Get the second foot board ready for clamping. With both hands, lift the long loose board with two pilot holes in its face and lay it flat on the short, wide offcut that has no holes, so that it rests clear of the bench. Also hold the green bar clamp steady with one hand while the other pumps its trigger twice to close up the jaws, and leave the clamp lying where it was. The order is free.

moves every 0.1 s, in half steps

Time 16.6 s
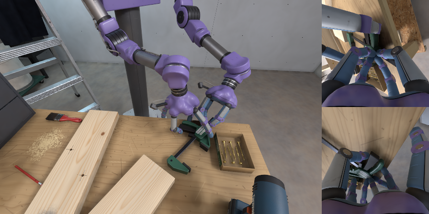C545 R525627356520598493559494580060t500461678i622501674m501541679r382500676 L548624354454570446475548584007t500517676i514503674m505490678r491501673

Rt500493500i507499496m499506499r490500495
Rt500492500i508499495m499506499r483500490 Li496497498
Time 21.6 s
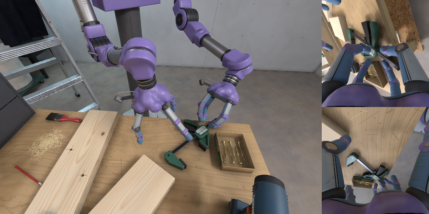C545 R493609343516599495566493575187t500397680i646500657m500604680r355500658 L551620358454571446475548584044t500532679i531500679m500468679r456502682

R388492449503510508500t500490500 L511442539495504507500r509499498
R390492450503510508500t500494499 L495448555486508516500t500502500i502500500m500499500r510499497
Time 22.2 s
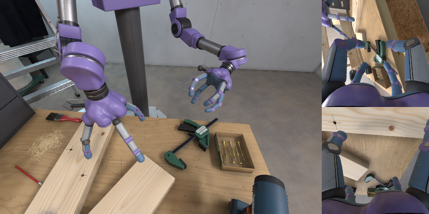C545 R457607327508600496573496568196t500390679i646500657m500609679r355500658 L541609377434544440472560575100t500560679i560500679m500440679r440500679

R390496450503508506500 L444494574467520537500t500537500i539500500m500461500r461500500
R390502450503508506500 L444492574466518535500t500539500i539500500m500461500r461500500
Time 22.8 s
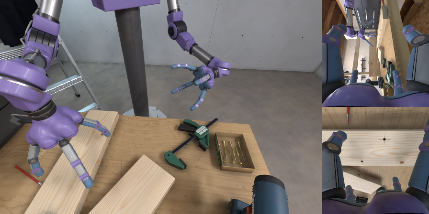C545 R427610314504600497577498564196t500390679i646500657m500609679r355500658 L526605397417503444462570560195t500608679i610500679m500390679r390500679

R470512488 L485498520489506512500t500504499
R487506494 Lt500501500
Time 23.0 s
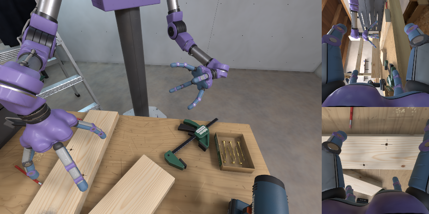C545 R424611312504600497577498564196t500390679i646500657m500609679r355500658 L524605399416499446461571559195t500611678i610500679m500390679r390500678

L498500502t500499500
hold
Lt500499500
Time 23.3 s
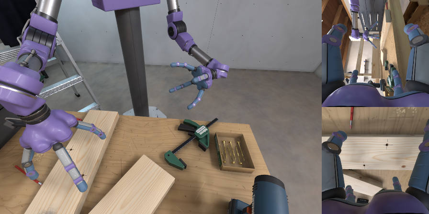C545 R424611312504600497577499564196t500390679i646500657m500609679r355500658 L524605399416499446461571559195t500610678i610500679m500390679r390500678

Rt500498499m500503499
Rt500490495i498500502m500510495r501500501
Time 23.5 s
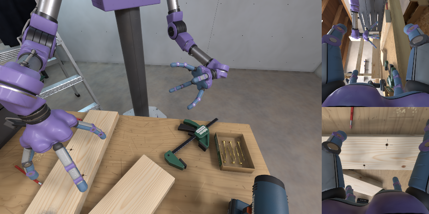C545 R424611312504600497577499564196t500389678i646500657m500611678r355500658 L524605399416499446461571559195t500610679i610500679m500390679r390500678

Rt500481487i495500503m500520489r504500502
Rt500477483i493500504m500524485r506500503
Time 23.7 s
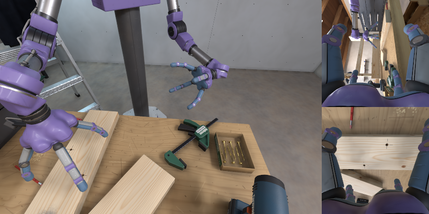C545 R424611312504600497577499564196t500376670i642500660m500623672r358500661 L524605399416499446461571559195t500610679i610500679m500390679r390500678

Rt500481485i494500502m500520487r505500501
Rr502500500
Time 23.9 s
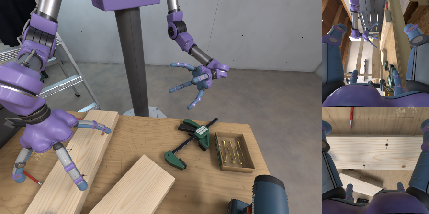C545 R424611312504600497577499564196t500363660i638500662m500635664r362500662 L524605399416499446461571559195t500610679i610500679m500390679r390500678

Rt500498497
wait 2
Lt500502499i502500499m500498499r498500499
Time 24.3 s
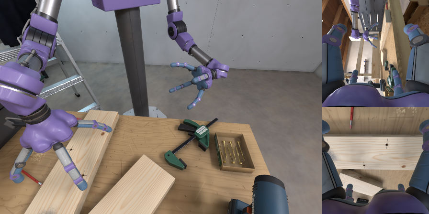C545 R424611312504600497577499564196t500363659i636500663m500638662r362500662 L524605399416499446461571559195t500610679i610500679m500390679r390500678

Lt500510494i510500495m500490495r491500495
Lt500520487i520500489m500480489r481500489
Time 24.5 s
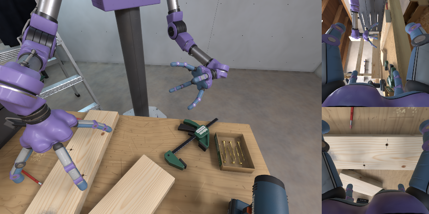C545 R424611312504600497577499564196t500363659i636500663m500638662r362500662 L524605399416499446461571559195t500616675i615500676m500385676r385500676

Lt500522483i524500485m500476485r476500485
Lt500517486i519500487m500481487r480500487
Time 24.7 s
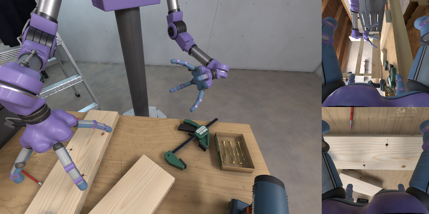C545 R424611312504600497577499564196t500363659i636500663m500638662r362500662 L524605399416499446461571559195t500632664i631500667m500369667r369500667

hold
Lr495500497
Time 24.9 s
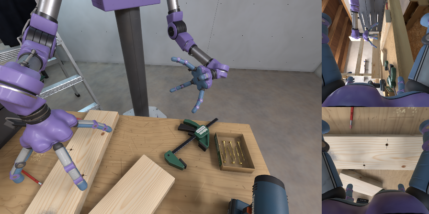C545 R424611312504600497577499564196t500363659i636500663m500638662r362500662 L524605399416499446461571559195t500637659i637500662m500363662r363500662

hold
Rt500501502i498500501m500499501r502500501
R500510500t500512511i487500508m500486508r514500508
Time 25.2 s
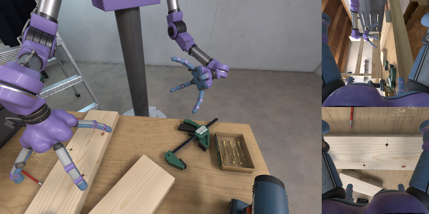C545 R424611312504600497577499564196t500363659i636500663m500638662r362500662 L524605399416499446461571559195t500637658i637500662m500363662r361500662

R500524500t500512511
R500540500t500511509i489500507r512500507
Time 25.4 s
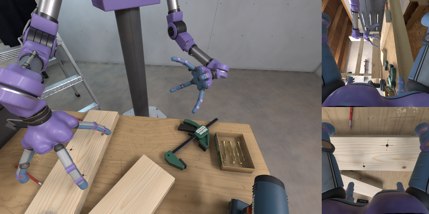C545 R424614312504600497577499564196t500372668i627500668m500628668r372500668 L524605399416499446461571559195t500637658i637500662m500363662r361500662

R502546500t500504503i493500504m500492505r508500505
R500546500t500503502
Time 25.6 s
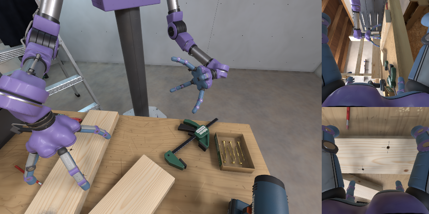C545 R424619312504600497577499564196t500376671i623500671m500624670r377500670 L524605399416499446461571559195t500637658i637500662m500363662r361500662

R500540500t500499499i498500501m500498501r501500501
R500532500t500507503i488500506m500488505r511500505
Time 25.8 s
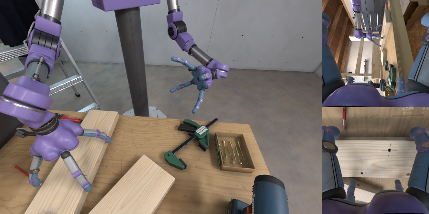C545 R424623312504600497577499564196t500377671i621500672m500621672r379500672 L524605399416499446461571559195t500637658i637500662m500363662r361500662

R500524500t500501500i500501500m500498501r501500501
R500516500t500507503i490500504m500488505r511500505
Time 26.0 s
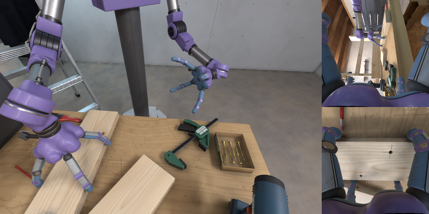C545 R424626312504600497577499564196t500381672i615500675m500615674r384500674 L524605399416499446461571559195t500637658i637500662m500363662r361500662

Rt500499500i505500498m500505498r496500498
hold
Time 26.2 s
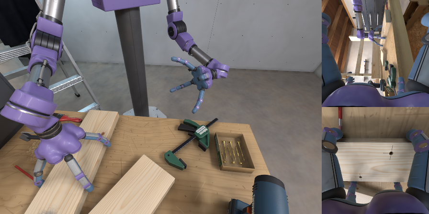C545 R424627312504600497577499564196t500382673i614500675m500614675r386500676 L524605399416499446461571559195t500637658i637500662m500363662r361500662

Rt500498500i504500499m500506498r497500499
Rt500512506i489500505m500491505r509500505
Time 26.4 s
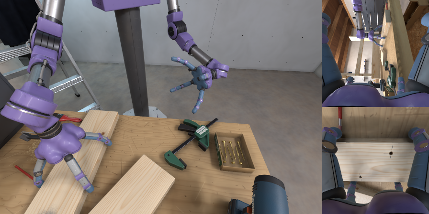C545 R424627312504600497577499564196t500380673i619500673m500619673r382500673 L524605399416499446461571559195t500637658i637500662m500363662r361500662

Rt500514506
Rt500512505i489500504m500488505r510500504
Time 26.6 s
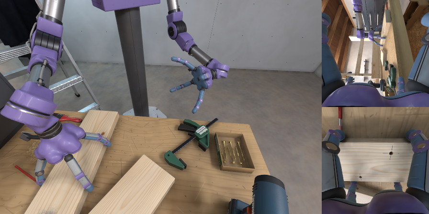C545 R424627312504600497577499564196t500389677i612499677m500613677r387500677 L524605399416499446461571559195t500637658i637500662m500363662r361500662

Rt500497499i501501500m501500500r499500500
Rt500508502i483502505m501481505r519499505
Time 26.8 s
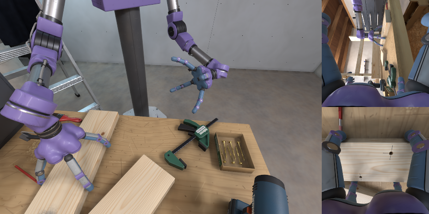C545 R424627312504600497577499564196t500388677i612499677m499612677r388501677 L524605399416499446461571559195t500637658i637500662m500363662r361500662

Rt500522506i463502508m502462508r539498508
Rt500532506i449502507m502450507r551498507
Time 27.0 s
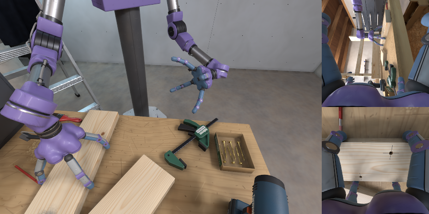C545 R424626312504600497577499564194t500391678i605495679m494604679r397506680 L524605399416499446461571559195t500637658i637500662m500363662r361500662

Rt500532506i453505506m507456506r545493506
Ri459512505m513461505r539485505
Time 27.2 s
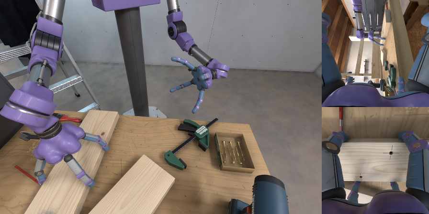C545 R424626312503600497577499563188t500393678i600491680m491600680r400510680 L524605399416499446461571559195t500637658i637500662m500363662r361500662

Rt500531505i462516504m516463504r538480504
Ri462518504m518463504r538477504
Rt499529505i462519504m519463504r538475503
Rt499529505i462520504m520463504r537473503 Lt500498502i499500501m500501501r502500501
R509504509500504498500t499529506i462522504m521464504r537471503 Lt500495505i494500503m500506503r506500503
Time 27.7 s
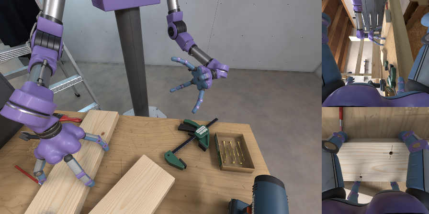C545 R424626312503600497577499563188t500392678i600491680m491600680r400509680 L524605399416499446461571559195t500637659i637500662m500363662r362500662

R519504524500512498500t499530505i461523503m522464503r536469502 Lt500495505
R536504542500520498500t499530505i461526503m523465503r536467502 Lt500496504i495500502m500505502r505500502
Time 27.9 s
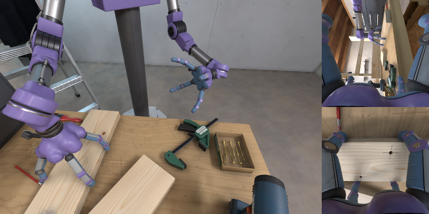C545 R425626314503600497579499561188t500392678i600490680m492599680r400509680 L524605399416499446461571559195t500633663i633500664m500367664r366500664

R552504557500526498500t498530506i461528503m524466503r536465502 Lt500497503i495500503m500505503r505500502
R561504564498530498500t498531506i461530503m525467503 L500500500t500496503i496500502r505500502
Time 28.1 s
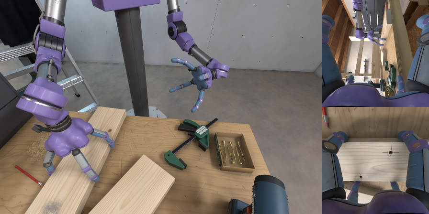C545 R430626319503600497583499556188t500392678i600490680m492599680r399509680 L524605399416499446461571559195t500631664i630500665m500369665r369500665

R564504566500532498500t498531506i461531503m526467503 Lt500497501i496500502m500504502r503500502
R565504566500532498500t500529506i459510504m508459504r543491504 Lt500493504i491500505m500509505r508500505
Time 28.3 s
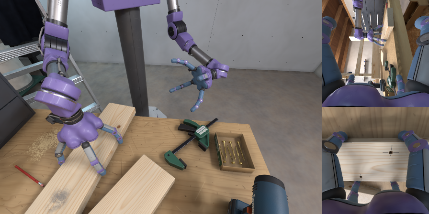C545 R436626326503600497588499548188t500392678i600490680m492599680r399509680 L524605399416499446461571559195t500629666i628500667m500372667r372500666

R565504564498532498500 Lt500499501i500500501m500501500r501500501
R565504566498534498500 Li502500499m500498499
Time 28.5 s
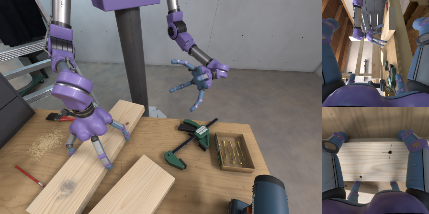C545 R442626332502600496592499539182t500393678i598484680m491595681r401512680 L524605399416499446461571559195t500625668i624500669m500376669r375500669

R564504566500536498500t500528505i461518504m510464503r542487504 Lr497500498
R559504565500538498500i464525504r542482503 L500500500
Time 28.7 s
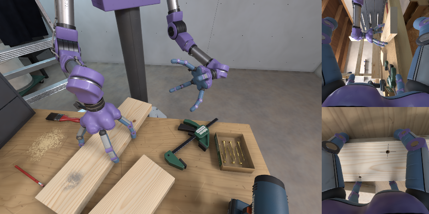C545 R448626338502600496596499529177t500395679i594480680m489592682r401514680 L524605399416499446461571559195t500627667i627500668m500373667r373500668

R553504559498542498500i466528504m512467502r542480504
R542504553498544498500i464520504m511465502r541485504
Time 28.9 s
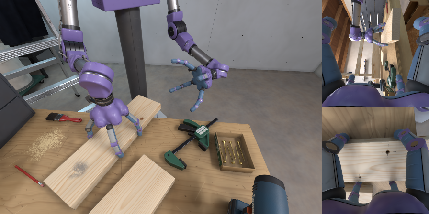C545 R454626344501600496599500516177t500396679i594481680m489593682r402515680 L524605399416499446461571559195t500627667i628500667m500372667r372500667

R530504544498544498500
R528504541498544498500
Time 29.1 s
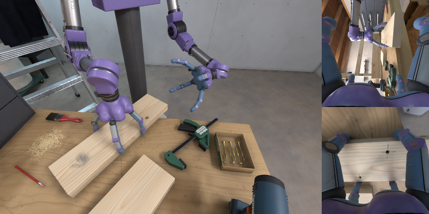C545 R456626349501600496600499503176t500397679i594480680m489593682r402516680 L524605399416499446461571559195t500627667i628500667m500372667r372500667

R528504541498542498500
R527504539498538498500i465522504m511465502r541482504
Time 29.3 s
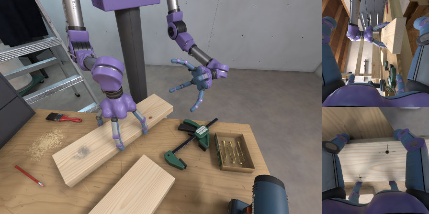C545 R459626353500600496600499490175t500397680i593479680m489592682r402517680 L524605399416499446461571559195t500627667i628500667m500372667r372500667

R524504531498530498500
R519504522498520498500
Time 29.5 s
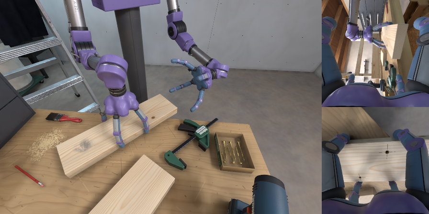C545 R461626356500600496598499481175t500397680i593479680m488592682r402517680 L524605399416499446461571559195t500627667i628500667m500372667r372500667

R512504513
Ri466523504r541481504
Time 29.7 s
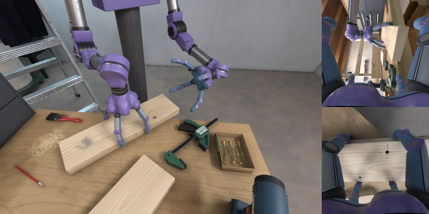C545 R462626357500600496598499479175t500397680i593480680m488592682r402517680 L524605399416499446461571559195t500627667i628500667m500372667r372500667

hold
Lt500498501i498500501m500502501r501500501
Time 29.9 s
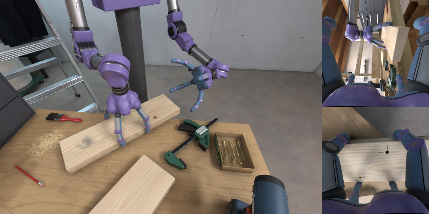C545 R462626357500600496598499478175t500398680i593480680m488592682r402517680 L524605399416499446461571559195t500627667i628500667m500372667r372500667

L492504497498498502500t500497502i496500502m500504502r504500502
Rm513464502r541480504 L479508491497498505500t500494504i491500505m500510505r509500505
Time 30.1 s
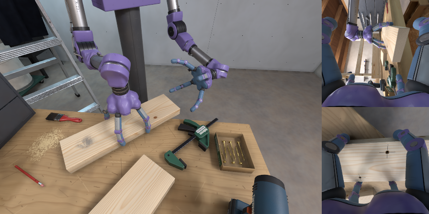C545 R462626357500600496597499478175t500398680i593480680m488593682r402517680 L524605399416498446460571558195t500626668i626500668m500374668r373500668

R500504502 L466510485497498505500t500498501i497500502m500504502r504500502
L459508479497498505500t500495502i492500504m500508504r509500504
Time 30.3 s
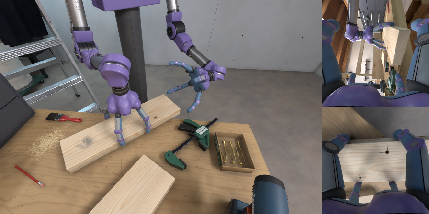C545 R462626357500600496597499477175t500398680i593480680m488592682r402517680 L520606397417496445459571557195t500623670i622500670m500379671r378500670

L457510480499498504500t500503498i504500498m500495498r496500498
Ri466523504m514464502r541479504 L461506479
